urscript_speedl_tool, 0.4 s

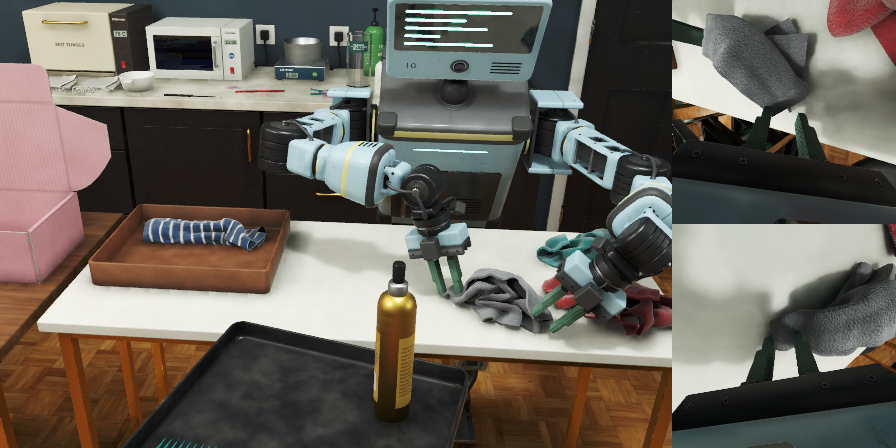R 225 653 1101, 29 94 -17, 82 -34 -47, 25. L 374 636 972, -56 80 24, 73 60 -31, 31. Base. Camera 1477, 0 43 90, 100 -1 0

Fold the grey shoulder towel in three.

speedl(in_tool([0.001, -0.010, 0.009, 0.49, 0.00, -0.01]), a=5) # right
rq_move(218) # right
speedl(in_tool([0.007, -0.020, -0.027, -0.51, -0.04, -0.06]), a=5) # left
rq_move(182) # left
set_base([0.000, 0.000, 0.000])
